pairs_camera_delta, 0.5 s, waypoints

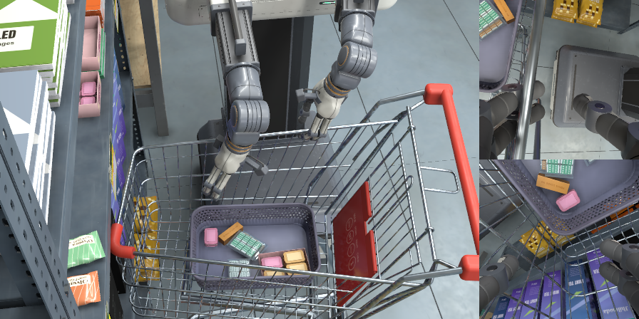R -40 45 1479, -24 53 81, -48 66 -58, 74, tips 0 -46 145, 12 44 146, -12 45 147. L 154 -79 1540, -36 52 77, -16 -85 50, 25, tips 0 21 145, 12 -21 147, -12 -20 146. Camera 1913, -1 -68 -73

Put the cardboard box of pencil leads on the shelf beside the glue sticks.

R: position x=+19 y=+77 z=+75 rotation rx=+1.8 ry=+5.3 rz=+17.8 grip=-1 thumb thumb_x=+0 thumb_y=+0 thumb_z=+0 index index_x=+0 index_y=+0 index_z=+0 middle middle_x=+0 middle_y=-1 middle_z=+0 | L: position x=+3 y=+1 z=+0 rotation rx=+0.1 ry=-0.2 rz=-0.5 grip=+1 thumb thumb_x=+0 thumb_y=+0 thumb_z=+0 index index_x=+0 index_y=-3 index_z=+0 middle middle_x=+0 middle_y=+0 middle_z=+0
